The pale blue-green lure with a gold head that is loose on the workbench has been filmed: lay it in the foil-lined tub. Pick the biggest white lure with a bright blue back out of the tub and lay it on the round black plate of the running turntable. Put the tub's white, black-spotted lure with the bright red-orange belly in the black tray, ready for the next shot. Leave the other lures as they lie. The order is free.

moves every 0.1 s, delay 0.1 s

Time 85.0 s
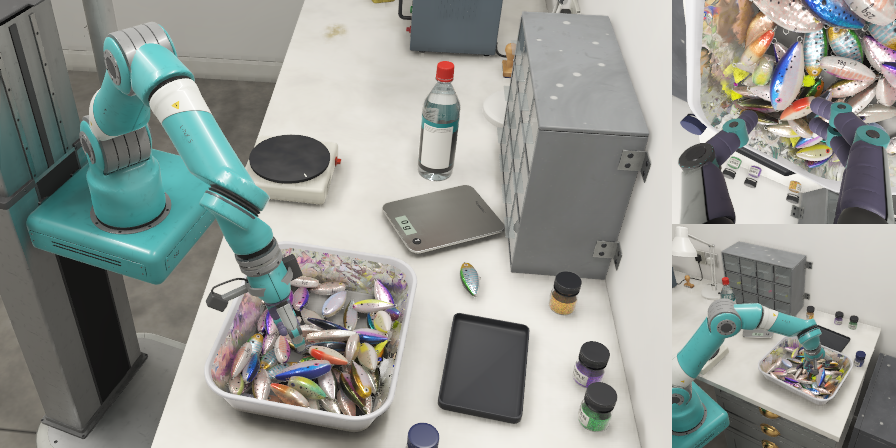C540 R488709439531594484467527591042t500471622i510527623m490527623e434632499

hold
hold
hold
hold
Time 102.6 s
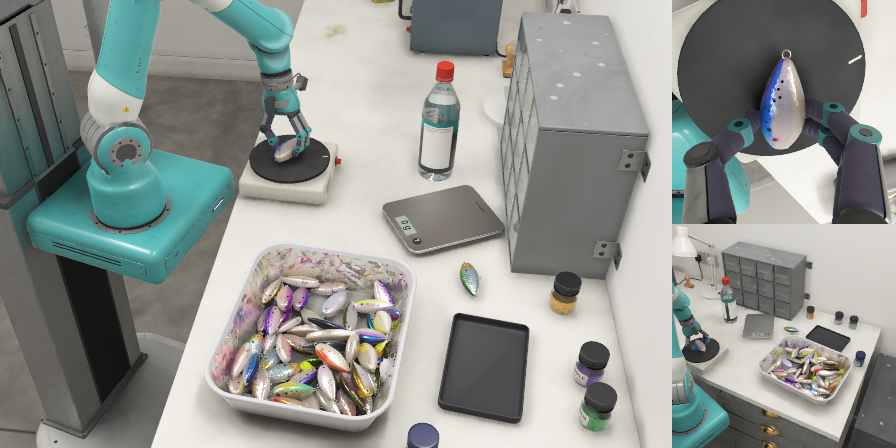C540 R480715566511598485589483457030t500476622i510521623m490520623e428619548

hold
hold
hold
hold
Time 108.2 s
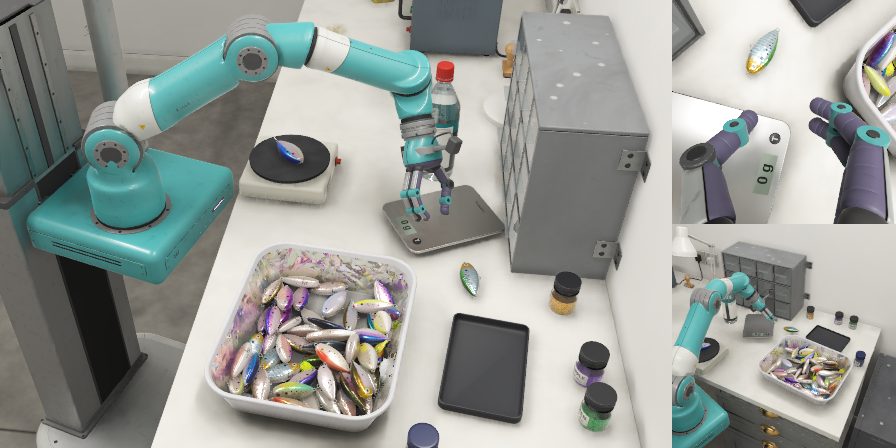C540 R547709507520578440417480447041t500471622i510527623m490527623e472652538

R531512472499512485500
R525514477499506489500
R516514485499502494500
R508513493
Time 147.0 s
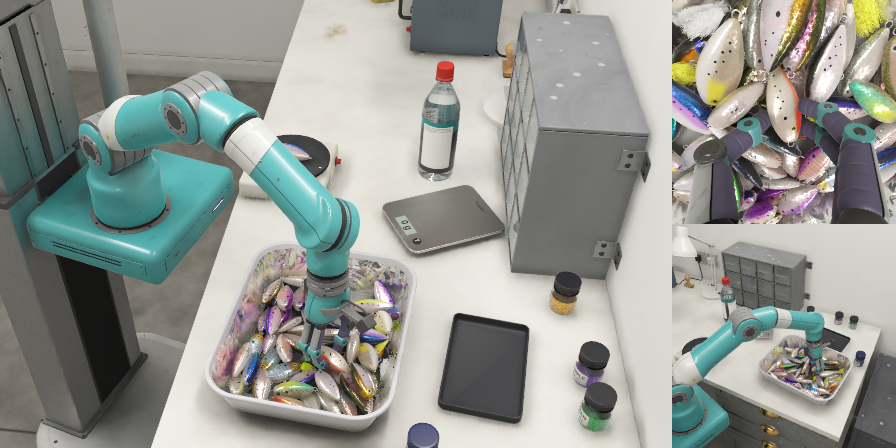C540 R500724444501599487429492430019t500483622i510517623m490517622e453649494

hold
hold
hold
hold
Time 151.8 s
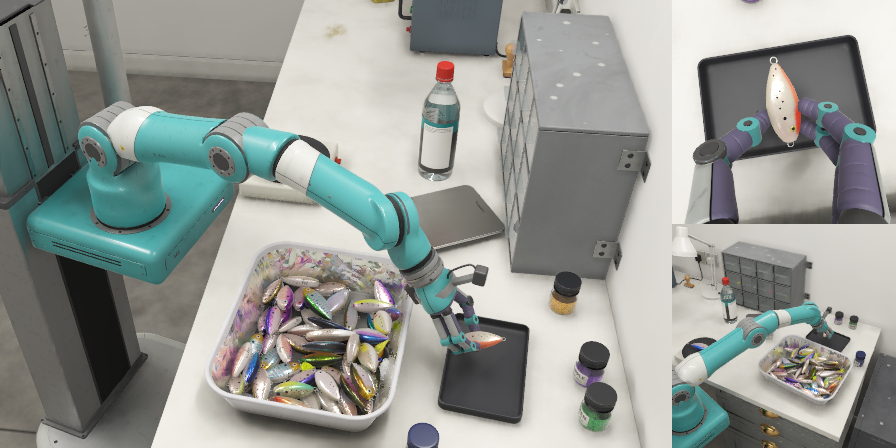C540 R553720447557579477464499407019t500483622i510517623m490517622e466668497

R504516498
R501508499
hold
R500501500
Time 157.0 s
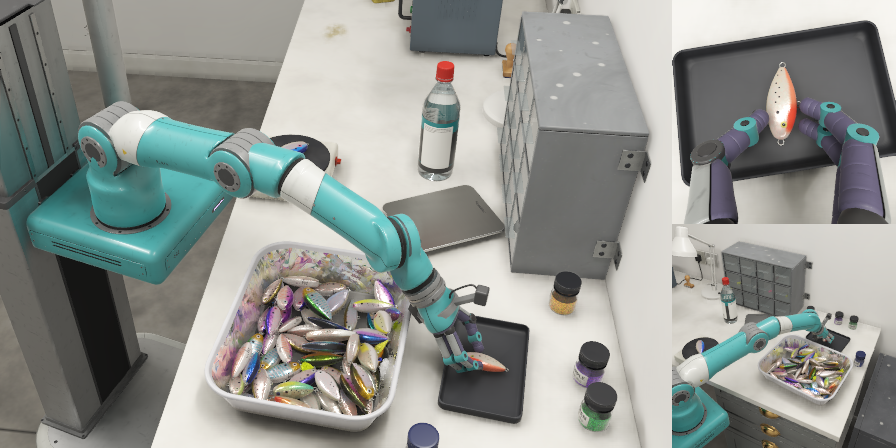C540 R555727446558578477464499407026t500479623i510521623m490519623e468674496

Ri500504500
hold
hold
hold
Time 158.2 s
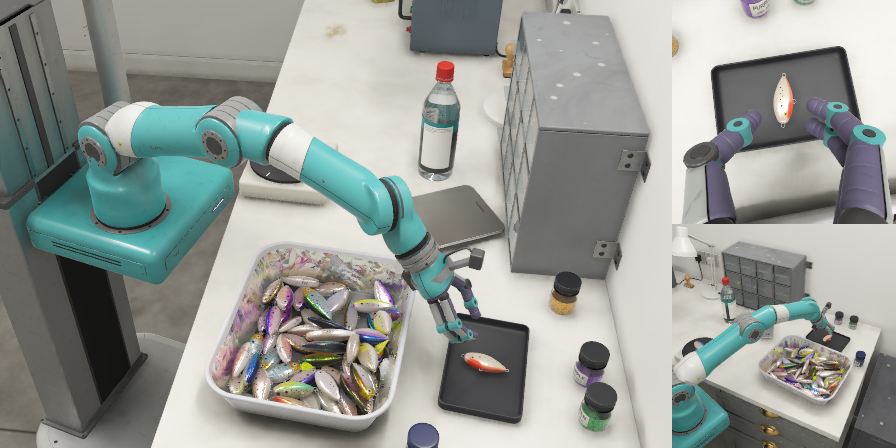C540 R551708448558578476464499407035t500475623i510524623m490524623e464660498

R497488501
hold
hold
hold
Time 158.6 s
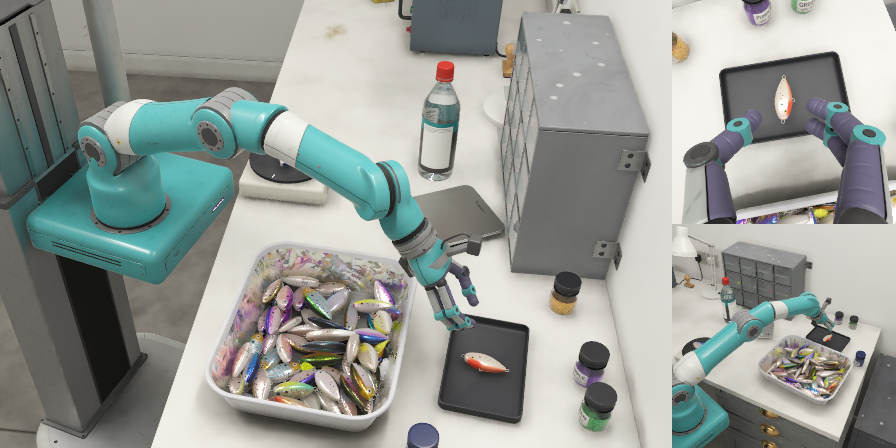C540 R550705448558578477464499407035t500475623i510524623m490524623e463658498

hold
hold
hold
hold
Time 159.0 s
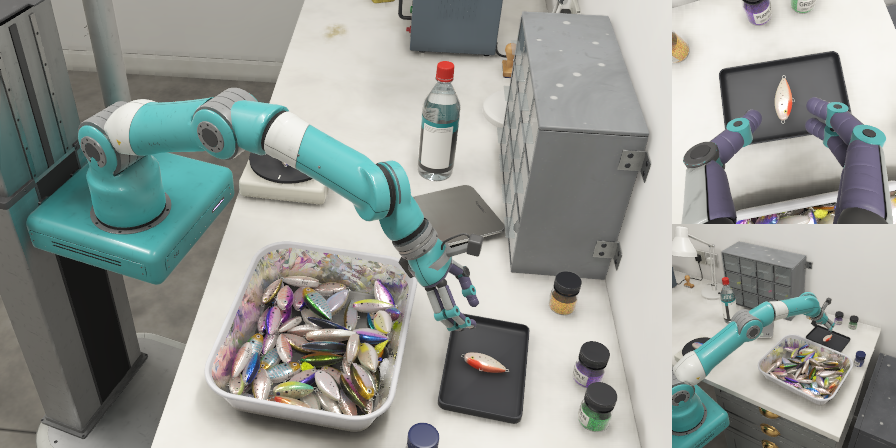C540 R550705448558578477464499407035t500475623i510524623m490524623e463658498

hold
hold
hold
hold
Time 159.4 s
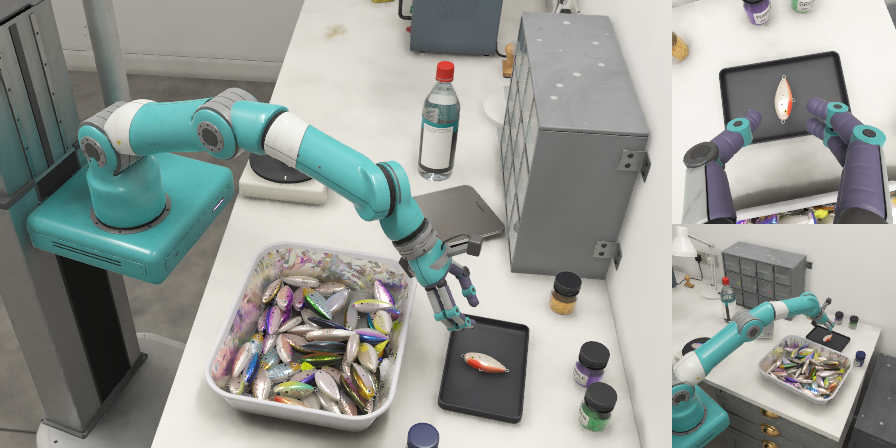C540 R550706448558578477464499407035t500475623i510524623m490524623e463658498

hold
hold
hold
hold
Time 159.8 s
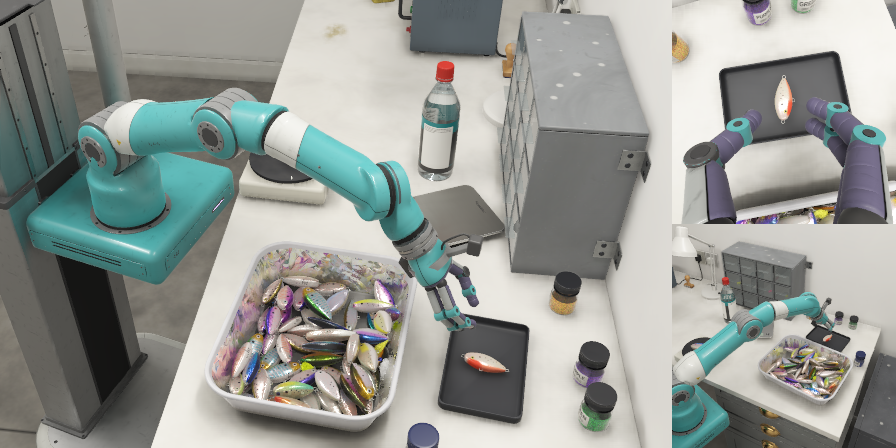C540 R550705448558578477464499407035t500475623i510524623m490524623e463658498

hold
hold
hold
hold
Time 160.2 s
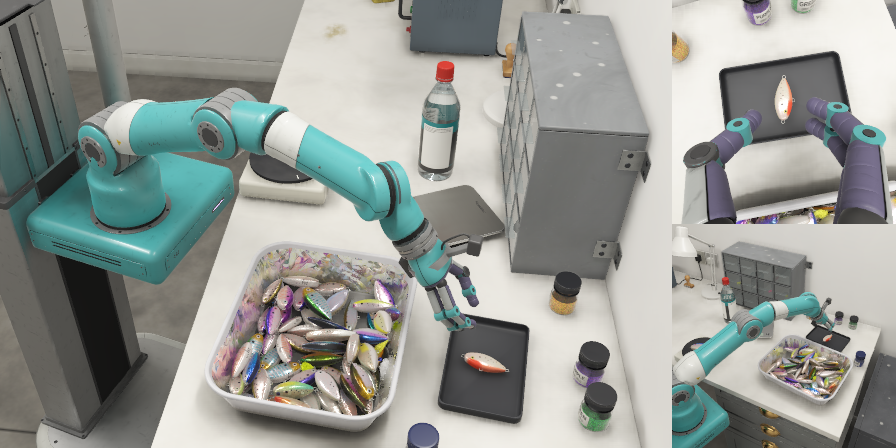C540 R550705448558578477464499407035t500475623i510524623m490524623e463658498

hold
hold
hold
hold
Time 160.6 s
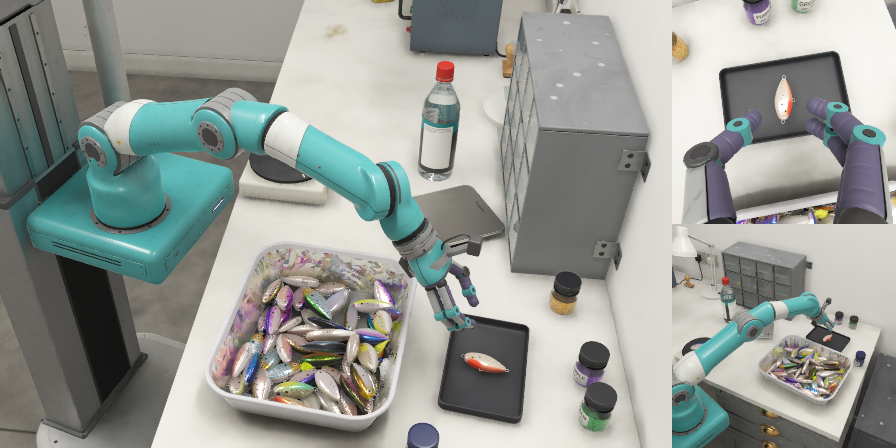C540 R550705448558578477464499407035t500475623i510524623m490524623e463658498

hold
hold
hold
hold
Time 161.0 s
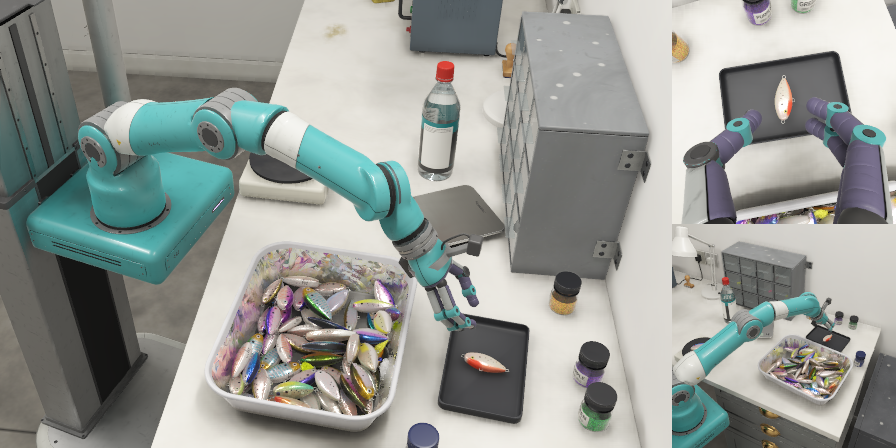C540 R550705448558578477464499407035t500475623i510524623m490524623e463658498

hold
hold
hold
hold
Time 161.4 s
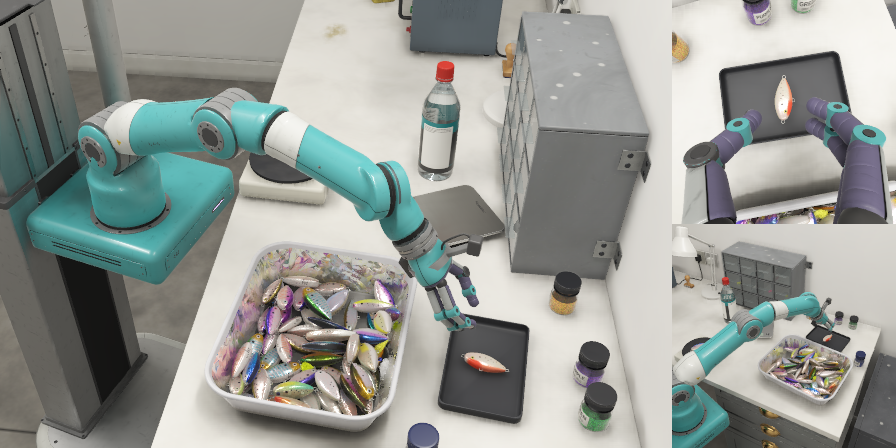C540 R550705448558578477464499407035t500475623i510524623m490524623e463658498

hold
hold
hold
hold
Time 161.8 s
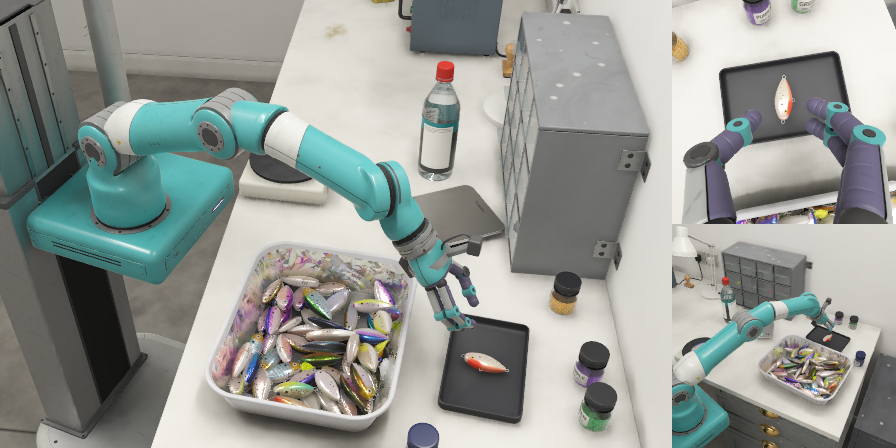C540 R550705448558578477464499407035t500475623i510524623m490524623e463658498

hold
hold
hold
hold
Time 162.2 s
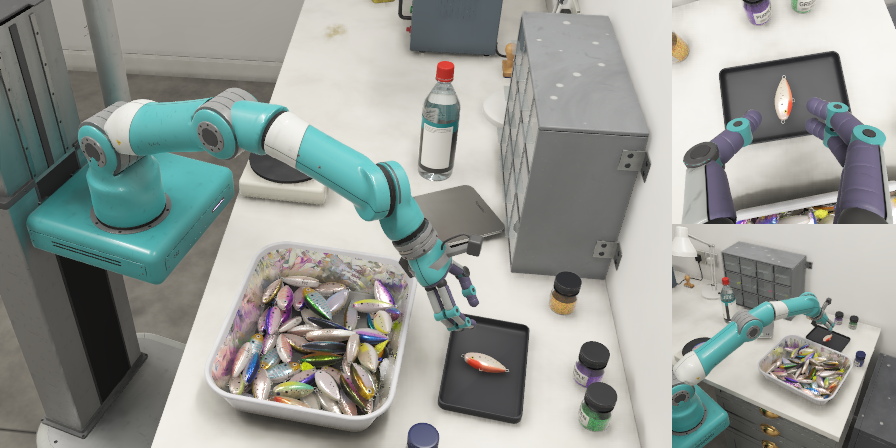C540 R550705448558578477464499407035t500475623i510524623m490524623e463658498

hold
hold
hold
hold
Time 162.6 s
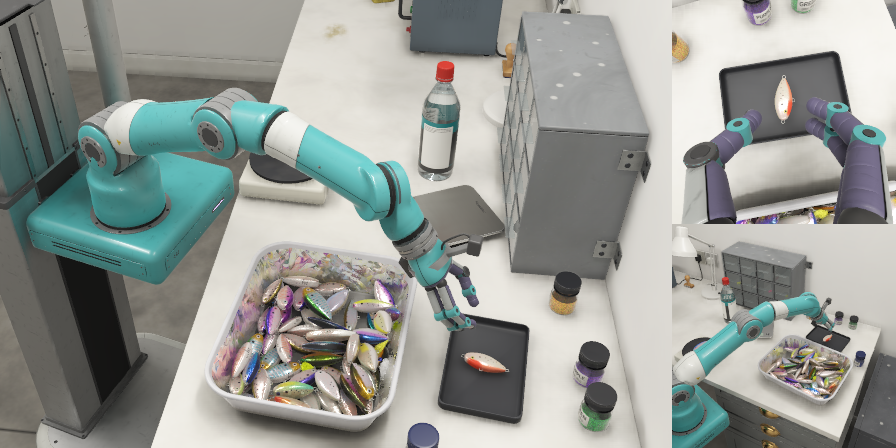C540 R550705448558578477464499407035t500475623i510524623m490524623e463658498

hold
hold
hold
hold
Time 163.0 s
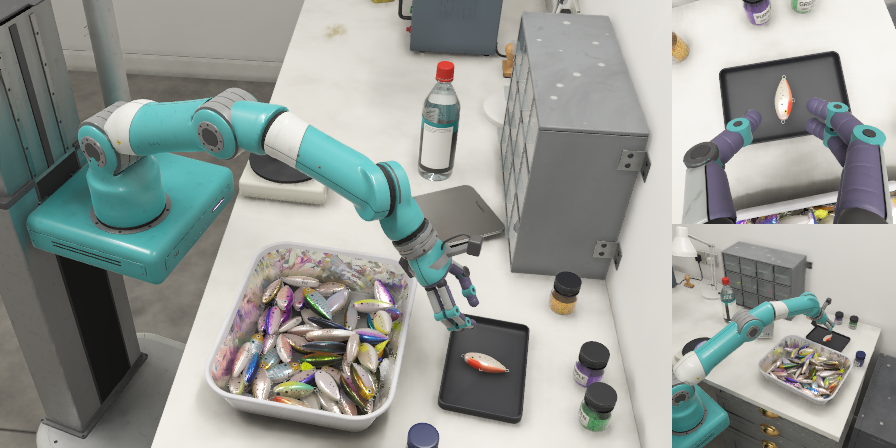C540 R550705448558578477464499407035t500475623i510524623m490524623e463658498

hold
hold
hold
hold
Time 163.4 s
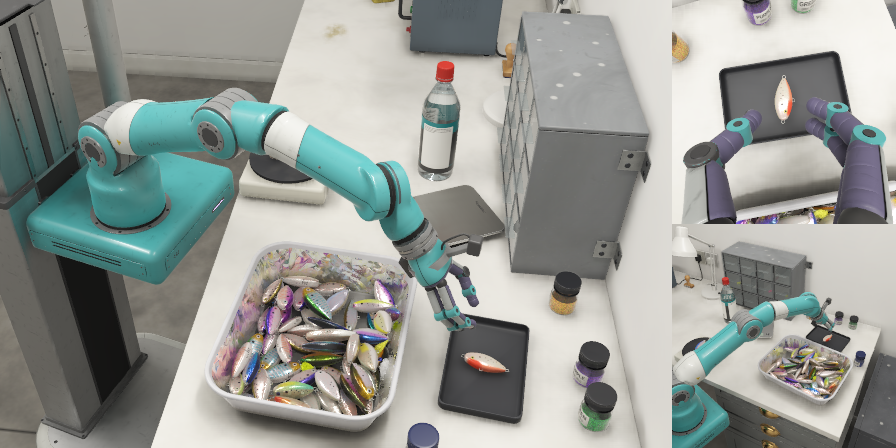C540 R550705448558578477464499407035t500475623i510524623m490524623e463658498

hold
hold
hold
hold
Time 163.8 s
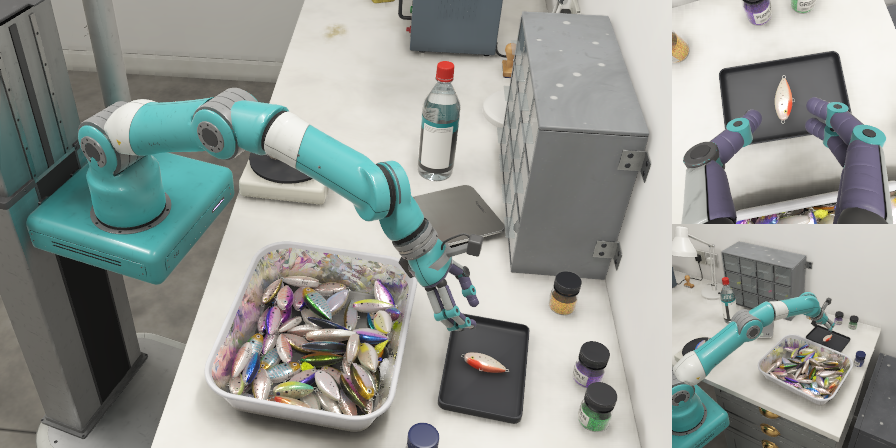C540 R550705448558578477464499407035t500475623i510524623m490524623e463658498

done
